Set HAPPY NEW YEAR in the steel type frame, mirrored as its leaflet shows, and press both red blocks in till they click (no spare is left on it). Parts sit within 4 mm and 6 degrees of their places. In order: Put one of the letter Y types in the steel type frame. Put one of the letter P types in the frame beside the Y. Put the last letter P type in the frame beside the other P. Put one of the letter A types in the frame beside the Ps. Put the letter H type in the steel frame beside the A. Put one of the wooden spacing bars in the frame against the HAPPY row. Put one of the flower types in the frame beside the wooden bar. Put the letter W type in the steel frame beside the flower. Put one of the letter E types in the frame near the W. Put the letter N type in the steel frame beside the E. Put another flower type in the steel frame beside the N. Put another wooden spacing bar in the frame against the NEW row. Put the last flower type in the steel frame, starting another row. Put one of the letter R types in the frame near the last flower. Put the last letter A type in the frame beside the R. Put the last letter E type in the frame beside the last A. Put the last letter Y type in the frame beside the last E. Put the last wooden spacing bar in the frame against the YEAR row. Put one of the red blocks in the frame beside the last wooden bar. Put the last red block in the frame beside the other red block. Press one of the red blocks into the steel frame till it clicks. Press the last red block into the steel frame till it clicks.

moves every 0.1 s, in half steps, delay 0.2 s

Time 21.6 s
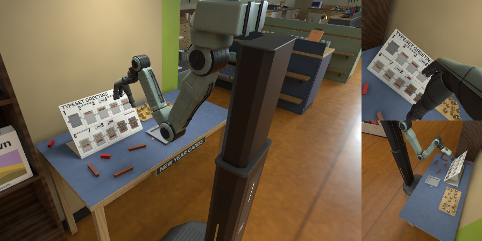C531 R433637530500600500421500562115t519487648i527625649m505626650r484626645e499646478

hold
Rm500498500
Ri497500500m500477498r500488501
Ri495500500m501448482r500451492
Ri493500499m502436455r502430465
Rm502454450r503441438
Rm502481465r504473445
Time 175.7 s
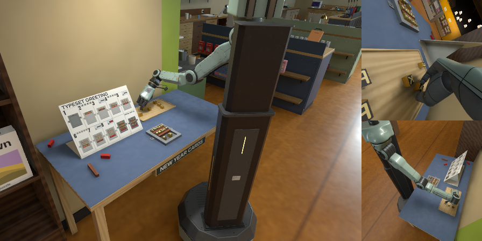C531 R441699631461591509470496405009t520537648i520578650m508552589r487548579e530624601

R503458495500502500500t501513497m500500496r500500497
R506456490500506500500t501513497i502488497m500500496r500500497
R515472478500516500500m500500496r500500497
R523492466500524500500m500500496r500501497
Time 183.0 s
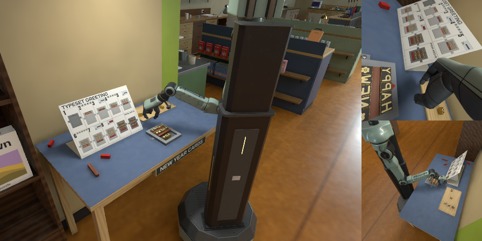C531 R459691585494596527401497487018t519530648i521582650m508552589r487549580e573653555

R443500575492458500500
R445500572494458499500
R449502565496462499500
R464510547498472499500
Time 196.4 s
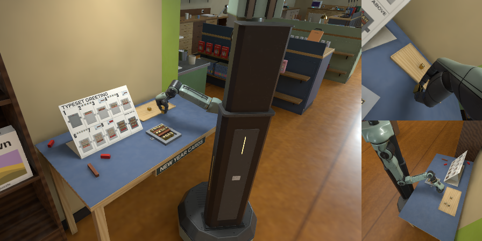C531 R483689597511598519427494568010t519534649i521573650m509554576r486551568e586654552

R537502395
R536502399496502499500
R537502401
R535502404
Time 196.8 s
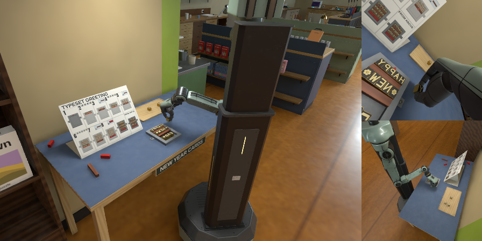C531 R492689573511598519427494569010t519534649i521573650m509554576r486551568e595654554

R529506421
R519514448
R510516471
hold
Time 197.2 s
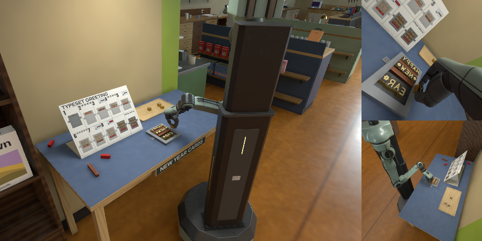C531 R500690555510598519428494569010t519534649i521573650m509554576r486551568e597653557

hold
hold
R500508502497502503500
R503514503493502506500
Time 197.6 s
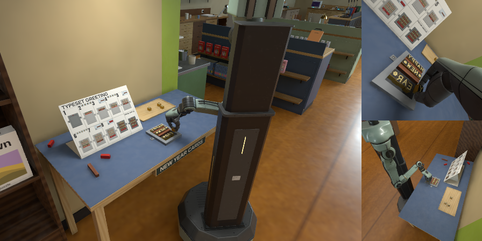C531 R500691552511598518428496569010t519534649i521573650m509554576r486551568e596653557

R500514502493502506500
R498508499495502505500
R497506497497500503500
R497502495
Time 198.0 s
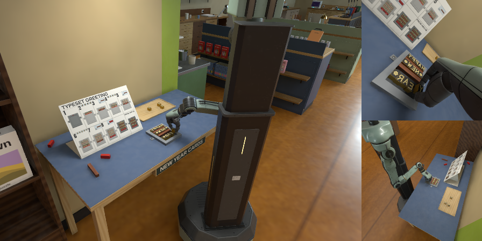C531 R500694552508599513429496570010t519534649i521573650m509554576r486551568e599653558

R497502497
R500504500
R500506502502500500500
R500508500503500497500
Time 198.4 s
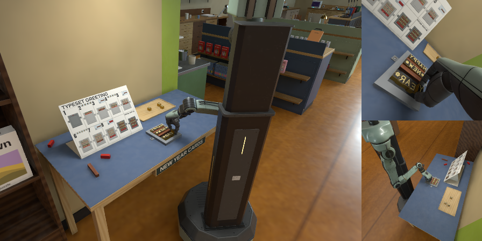C531 R500695552507599512429496570010t519534649i521573650m509554576r486551568e599653558

R498508499507500494500
R498506499508500492500
hold
R500502498501500498500
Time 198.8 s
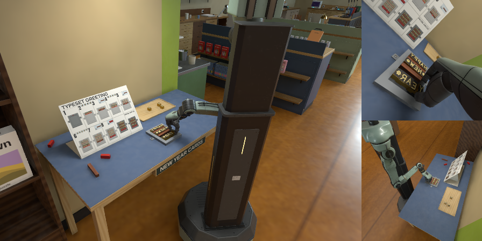C531 R500697552510598516429496570010t519534649i521573650m509554576r486551568e596653557

R502500500
hold
Rt501510497i501490497r500501499
R500502500t500503499i500497499r500501500
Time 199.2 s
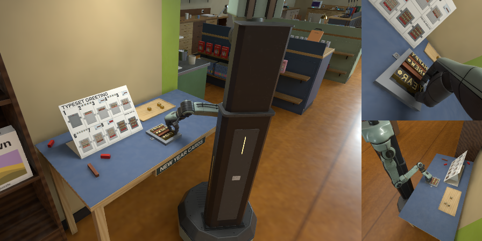C531 R500697552512598518429496570010t519535649i521574650m509554576r486551568e595653557

Rt500499500i500501500r500499500
Rr500499501
Rt500498500
Ri500500499
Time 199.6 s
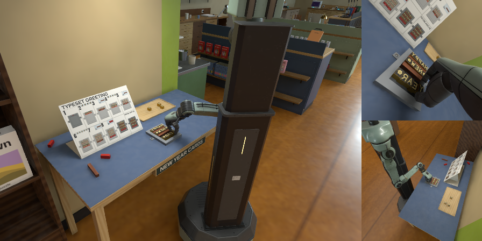C531 R499697552512598518429496570011t519535648i521576650m509554576r486551568e595653557

R502498500t500495500i500502499
R502482500t500493501i499506500m500499503r500499503
R500466500t500492501i499506500m500498506r500499506
R500458498t500497500i499503500m500498509r501498508
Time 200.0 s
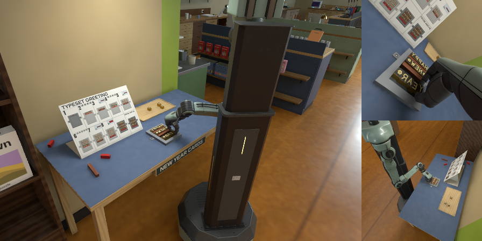C531 R500697552512598518429496570014t519533648i521578650m509554576r486551569e595653557

R500460500t501502500m499499508r500499507
R498476500i500499500m500500503r500499505
Rm500500503
Rt500501500m500500503
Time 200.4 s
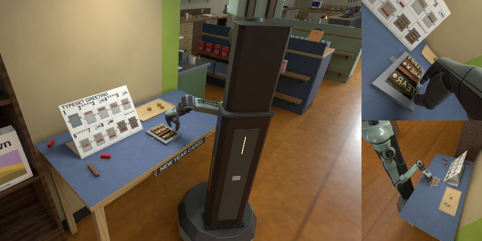C531 R500688552512598518429496570019t519529649i520583650m508551585r486549578e594654556

hold
Rm500501502 B499500500
B497500498
Rm500501501 B493500494
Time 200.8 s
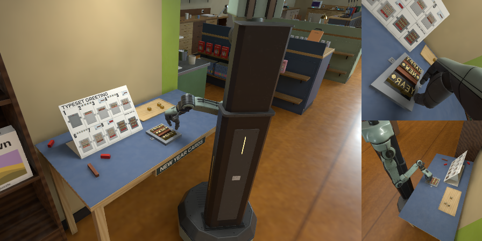C531 R500688552512598518429496570017t520530649i520582650m508551588r486548579e594654556

B488500491
B483500490
B478500488
B474500484
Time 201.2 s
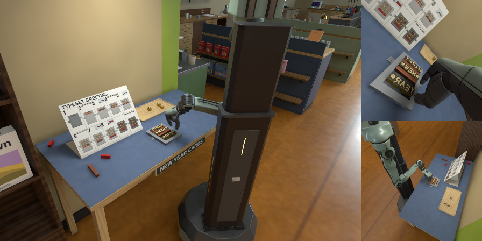C531 R501688551513598517432496573017t520530649i520582650m508552589r486548579e595654551

B469500482
B465500479
B461500474
B457500469
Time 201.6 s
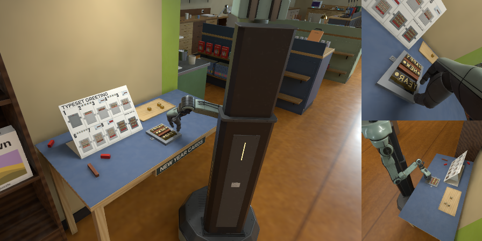C531 R503688545514598516438496578017t520530649i520582650m508552589r486548579e598654537

R502500499 B453500465
B450500461
B447500456
B444501452
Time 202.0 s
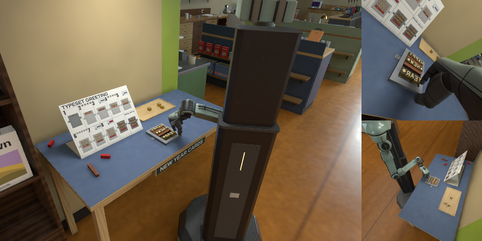C531 R506688535516598514447496585017t520530649i520582650m508552589r486548579e599654515

B442501448
B440501446
R498500501 B438502443
B437502440
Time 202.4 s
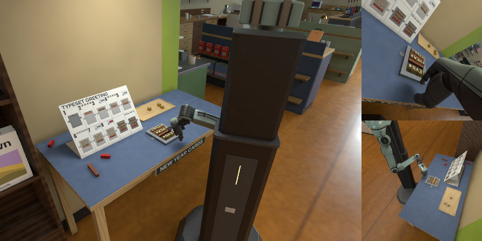C531 R508688521518598512460496592017t520530649i520582650m508552589r486548579e597654487

B436503441
B435503440
B435503442
B435503442
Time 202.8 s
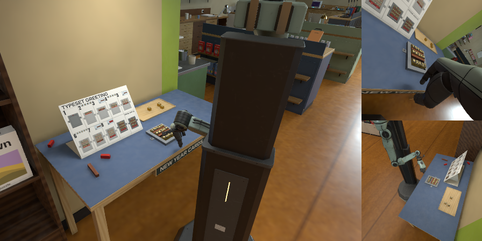C531 R508688507520598508477496597017t520530649i520582650m508552589r486548579e589654457

B436503442
B437503443
B438503444
B440503446
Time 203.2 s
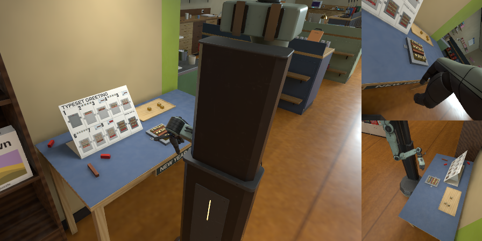C531 R506688492521598505495496600017t520530649i520582650m508552589r486548579e576654429

B442503448
B445503451
B447502454
B450502457
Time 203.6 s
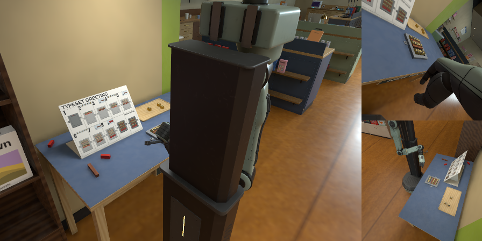C531 R501688480521598501512496599017t520530649i520582650m508552589r486548579e561654406

B453502458
B458502462
B461502466
B465501470
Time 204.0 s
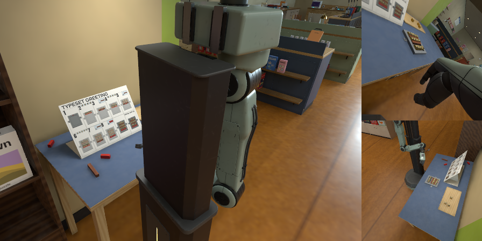C531 R495688470521598499525496597017t520530649i520582650m508552589r486548579e545654389

R500500500 B470501474
B474501477
B479501481
R500500502 B484501487
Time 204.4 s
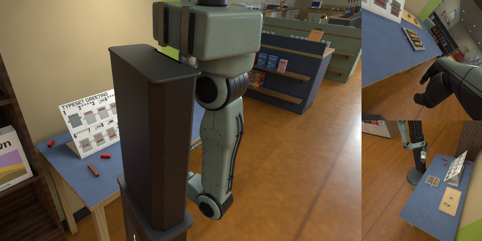C531 R491688464521598497534496594017t520530649i520582650m508552589r486548579e534654379

B489501490
B494501494
hold
B500501502
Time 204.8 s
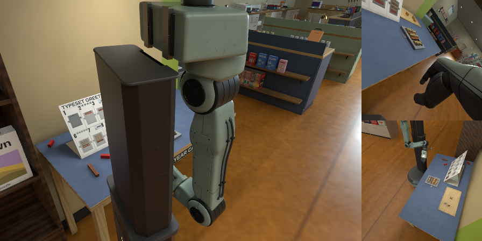C531 R488688461521598496537496593017t520530649i520582650m508552589r486548579e529654376

B501501506
B502501510
B503501514
B503501518
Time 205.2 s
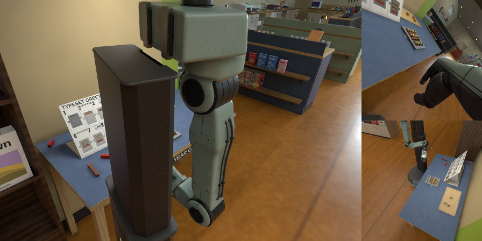C531 R488688461521598496536496593017t520530649i520582650m508552589r486548579e529654377

B503501522
B504501526
B505501530
B505501533
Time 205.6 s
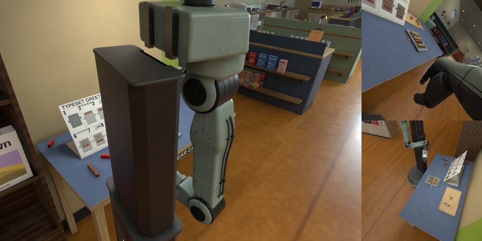C531 R483688461521598497530496595017t520530649i520582650m508552589r486548579e531654379

R500500500 B506501536
B506501540
B507501543
B507501547
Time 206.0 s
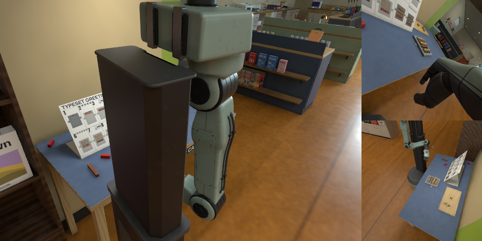C531 R476688459521598500519496598017t520530649i520582650m508552589r486548579e532654384

B508501549
B508501552
B508501554
R498500499 B508501557
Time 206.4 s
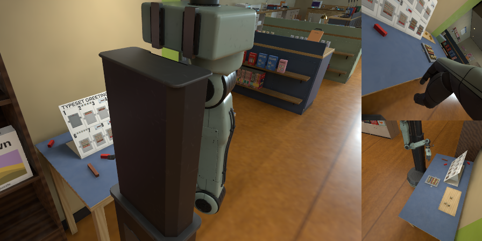C531 R466688456521598503504496600017t520530649i520582650m508552589r486548579e533654390

B509501560
B510501561
B510501562
B509501564
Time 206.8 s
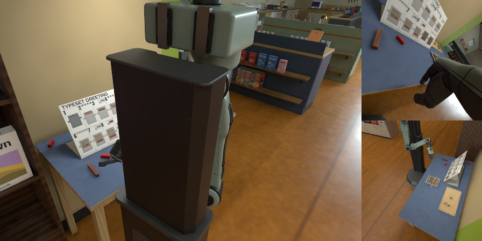C531 R455688450520598507486496599017t520530649i520582650m508552589r486548579e533654398

B509502566
B510502568
B511502568
B510502568
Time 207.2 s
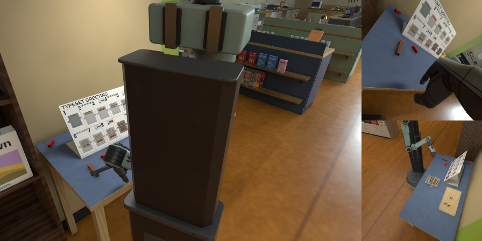C531 R445688441519598511466496594017t520530649i520582650m508552589r486548579e531654406

B510502568
B510502569
B510502569
B510502569
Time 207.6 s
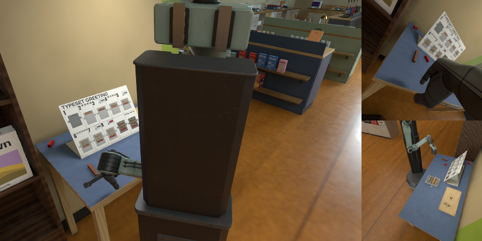C531 R436688429516598514447496585017t520530649i520582650m508552589r486548579e528654414

B510502569
B510502568
B510502567
B510502565
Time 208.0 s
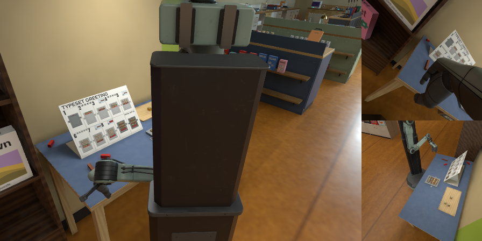C531 R429688416512598518430496571017t520530649i520582650m508552589r486548579e523654421

B509502563
B509502562
B509502561
B508502558
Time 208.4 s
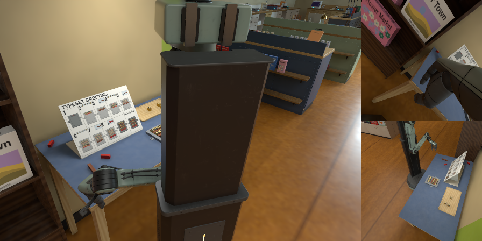C531 R426688403508598520417496555017t520530649i520582650m508552589r486548579e517654426

B507502555
B507502554
B507502552
B506502549
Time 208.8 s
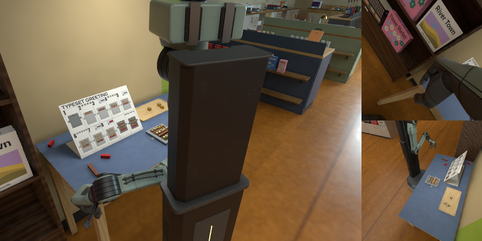C531 R426688390505598521408496539017t520530649i520582650m508552589r486548579e510654430

B506502547
B506502544
B505502541
R499500502 B504502538
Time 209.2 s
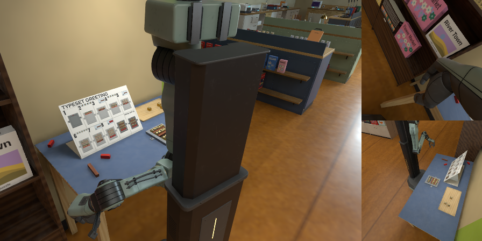C531 R427688380501598521403496524017t520530649i520582650m508552589r486548579e505654432

B504502536
B504502531
B503502527
B503502523
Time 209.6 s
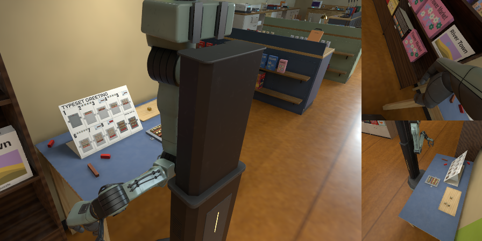C531 R429688373499598521401496513017t520530649i520582650m508552589r486548579e501654433

B502502520
B502502516
B501502513
B501502508
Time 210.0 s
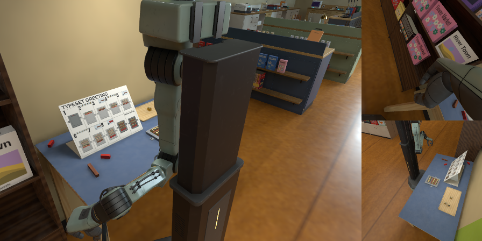C531 R430688369498598521400496507017t520530649i520582650m508552589r486548579e499654434

hold
hold
hold
B500500500
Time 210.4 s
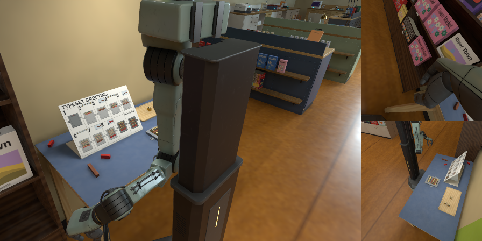C531 R431688368497598521400496505017t520530649i520582650m508552589r486548579e498654434

E488500
E465500
E435500
E405500
E378499
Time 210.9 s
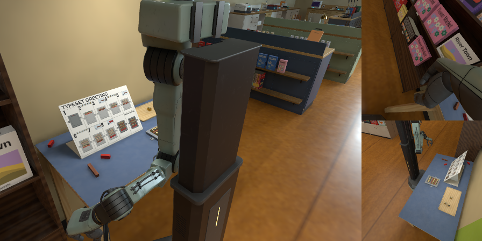C531 R431688368497598521400496505017t520530649i520582650m508552589r486548579e498654434

E359499
E347499
E344500
E350500
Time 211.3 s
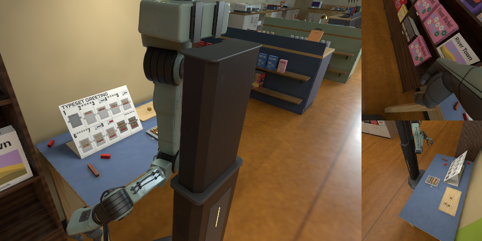C531 R431688368497598521400496505017t520530649i520582650m508552589r486548579e498654434

E365500
E388500
E417500
E451500
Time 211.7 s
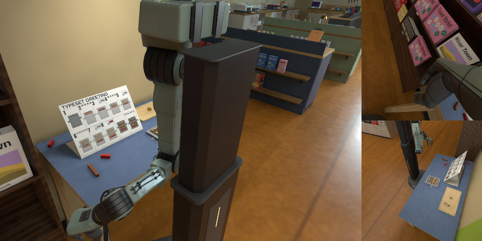C531 R431688368497598521400496505017t520530649i520582650m508552589r486548579e498654434

hold
hold
hold
hold
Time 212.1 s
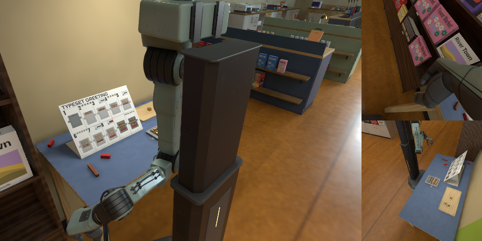C531 R431688368497598521400496505017t520530649i520582650m508552589r486548579e498654434

hold
hold
R496500514500510500500t500498500i500502500
R491500532497522501500t500495500i500505500
R480502561496540499500t500492500i500508500
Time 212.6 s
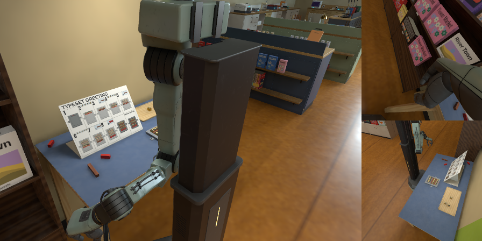C531 R431688369498598521400496508018t520530649i520582650m508552589r486548579e498654434

R472502587496558499500t500490500i499510500
R468502601496566502500t500489500i499511500
R467502605495564504500t500488500i500511500
R469502606497558505500t500488500i500511500
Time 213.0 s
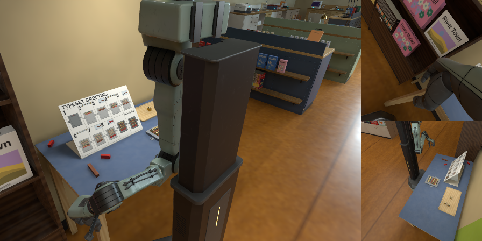C531 R425688386505599516411497546034t519519649i519594650m508552589r486548579e500654434

R470500605498550503500t500489500i500511500
R471502603499544504500t500489500i500511500
R472502599498534506500t500489500i500510500
R473502597498526506500t500489500i500510500
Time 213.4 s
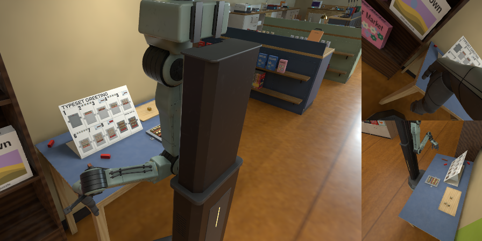C531 R419689409509599509436499577056t519505649i519608650m508552589r486548579e504653432

R473502597501518506500t500491500i500508500
R472502594501510506500
R474502591498504506500
R474500588500498507500
